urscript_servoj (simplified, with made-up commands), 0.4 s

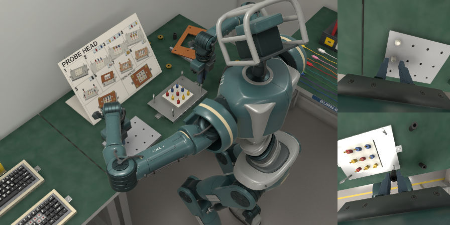R joints 82 34 -80 128 -92 98 -87, 319 -89 105, 0 0 -100, 0 -100 0, 17. L joints 113 79 -124 120 -92 78 -141, 361 361 53, 0 0 -100, 0 -100 0, 28. Torso joints 330. Base. Camera -385 871 1357, 43 -45 -78, -74 -68 -1
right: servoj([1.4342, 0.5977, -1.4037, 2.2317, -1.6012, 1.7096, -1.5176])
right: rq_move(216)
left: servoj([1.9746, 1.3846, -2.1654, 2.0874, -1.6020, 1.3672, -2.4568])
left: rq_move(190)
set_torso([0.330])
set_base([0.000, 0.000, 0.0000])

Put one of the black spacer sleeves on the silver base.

right: servoj([1.3801, 0.6049, -1.4530, 2.2312, -1.6873, 1.6704, -1.5293])
right: rq_move(255)
set_base([0.000, 0.000, 0.0001])
